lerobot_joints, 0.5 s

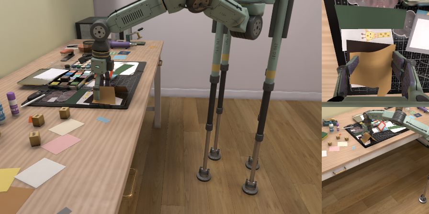R joints 22 117 136 65 -139 -61 -172, 694 -474 784, 2 -10 -99, -95 -30 1, 84. Torso joints 588. Camera 1497 138 1192, -83 -36 -43, -40 92 0
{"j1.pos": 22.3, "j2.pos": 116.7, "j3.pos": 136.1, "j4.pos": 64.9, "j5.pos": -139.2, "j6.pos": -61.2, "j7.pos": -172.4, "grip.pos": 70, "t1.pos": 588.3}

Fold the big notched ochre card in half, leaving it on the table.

{"j1.pos": 21.9, "j2.pos": 117.4, "j3.pos": 135.6, "j4.pos": 65.4, "j5.pos": -139.1, "j6.pos": -61.6, "j7.pos": -172.6, "grip.pos": 62, "t1.pos": 588.3}
